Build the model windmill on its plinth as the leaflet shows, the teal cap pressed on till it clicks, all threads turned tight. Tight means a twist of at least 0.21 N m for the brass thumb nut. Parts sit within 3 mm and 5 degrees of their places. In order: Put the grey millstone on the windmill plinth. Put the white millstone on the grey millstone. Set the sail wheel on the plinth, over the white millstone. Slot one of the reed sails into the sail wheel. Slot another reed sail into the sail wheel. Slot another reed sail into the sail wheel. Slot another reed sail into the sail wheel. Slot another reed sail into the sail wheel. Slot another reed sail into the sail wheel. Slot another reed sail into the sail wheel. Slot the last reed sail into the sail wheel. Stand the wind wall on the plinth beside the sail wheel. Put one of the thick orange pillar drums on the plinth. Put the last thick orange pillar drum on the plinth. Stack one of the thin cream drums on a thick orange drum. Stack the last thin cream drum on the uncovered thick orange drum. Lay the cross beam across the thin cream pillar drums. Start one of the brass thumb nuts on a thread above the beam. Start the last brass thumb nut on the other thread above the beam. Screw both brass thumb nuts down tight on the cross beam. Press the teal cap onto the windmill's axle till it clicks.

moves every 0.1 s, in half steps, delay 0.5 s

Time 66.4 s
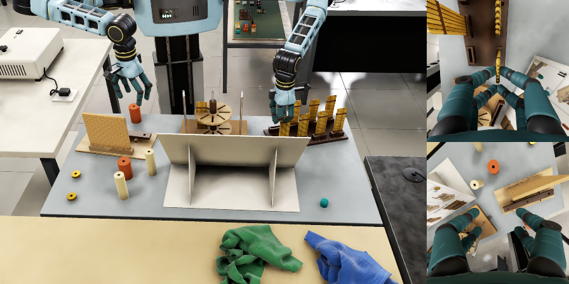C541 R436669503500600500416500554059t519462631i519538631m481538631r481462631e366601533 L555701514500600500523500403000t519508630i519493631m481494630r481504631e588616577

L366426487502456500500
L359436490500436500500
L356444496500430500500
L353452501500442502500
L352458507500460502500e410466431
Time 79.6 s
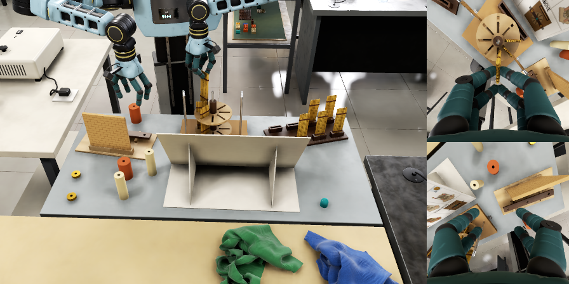C541 R436669503500600500416500554059t519462631i519538631m481538631r481462631e366601533 L488667534500600500426500433000t519508630i519492631m481495630r481505630e561600551

hold
hold
L502500502
hold
hold
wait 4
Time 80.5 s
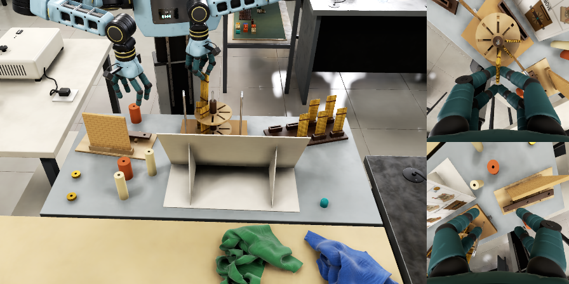C541 R436669503500600500416500554059t519462631i519538631m481538631r481462631e366601533 L488669534500600500426500433000t519508630i519492631m481495630r481505630e561600551

hold
L501504504503500495500
L501510504506500491500
L499512504506500491500
L499510504t500480489
L500508502
L501510504
L501516504
L501522504
L502530502
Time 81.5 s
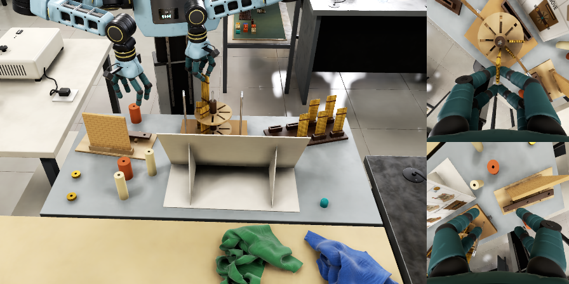C541 R436669503500600500416500554059t519462631i519538631m481538631r481462631e366601533 L488671534505600503426506433000t519508630i519493631m481495630r481505630e559601549

L502538502
L502556502
L502572502
L502572502
L502560502
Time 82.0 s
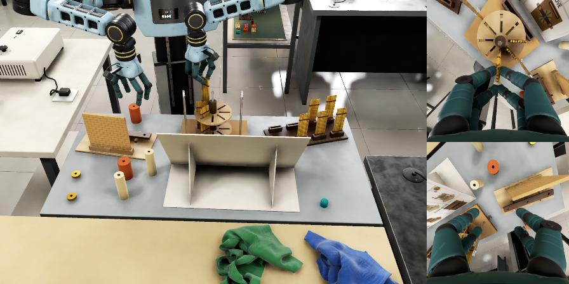C541 R436669504500600500416500554059t519462631i519538631m481538631r481462631e366601533 L488674535505600503426506433000t519508630i519493631m481495630r481505630e558602549

L502544502
L500530502
L502518502i500535475
hold
hold
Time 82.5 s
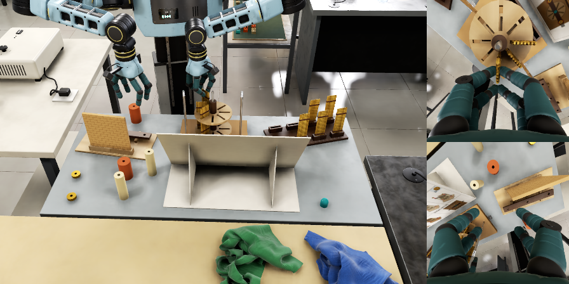C541 R436669503500600500416500554059t519462631i519538631m481538631r481462631e366601533 L488688535505600504426506433000t519508630i519493631m481495630r481505630e557609546

hold
Lt500485493i500527483m500523485r500477486
L500496502t500495498i500510496m500508496r500492496
L500494502t500501500i500499500m500499500r500501500
L502488502t500503500i500497500m500497500r500503500
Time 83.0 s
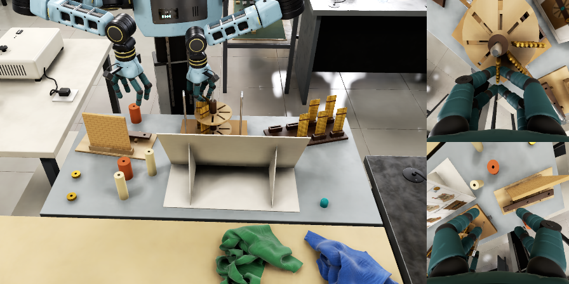C541 R436669503500600500416500554059t519462631i519538631m481538631r481462631e366601533 L488692535505600503426506433000t519508630i519493631m481495630r481505630e556611545

L502472502t500504500i500495500m500495500r500505500e503478505
L505450503t500509500i500491499m500491500r500509500e510468510
L524428505t500507500m500491500
L548416506t500504500i500495499r500506500
L587424505502498500500i500499500r500504500
L622442502502492500500
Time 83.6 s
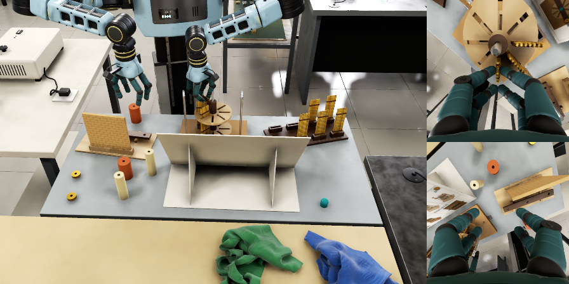C541 R436669503500600500416500554059t519462631i519538631m481538631r481462631e366601533 L488691534505600503426506433005t519511631i519490632m481493631r481508631e556611546

L646466496500478500500
L657488491500460500500
L658508483500444500500
L657524478498434500500e570530608
L653534471498426500500e554530597
